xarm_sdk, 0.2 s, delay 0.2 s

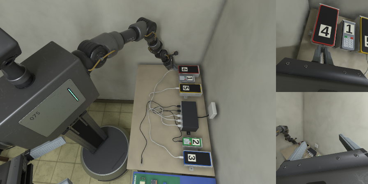R 388 -68 746, 36 93 -7, 86 -30 41, 110. L 228 810 55, 51 34 -79, 55 -83 0, 11. Base. Camera 569 10 1104, -37 36 -86, 78 62 -7
right.set_servo_cartesian([387.8, -68.2, 746.4, 99.4, -65.6, 150.1])
right.set_gripper_position(850)
left.set_servo_cartesian([228.5, 809.7, 55.5, 179.7, -37.7, 33.8])
left.set_gripper_position(84)
base.move(0.0, 0.0, 0.0)

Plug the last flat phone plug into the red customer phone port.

right.set_servo_cartesian([389.0, -67.0, 746.1, 99.6, -65.6, 150.0])
left.set_servo_cartesian([240.4, 817.9, 55.4, 180.3, -38.1, 33.4])
left.set_gripper_position(0)
base.move(-0.1, 0.0, 0.0)
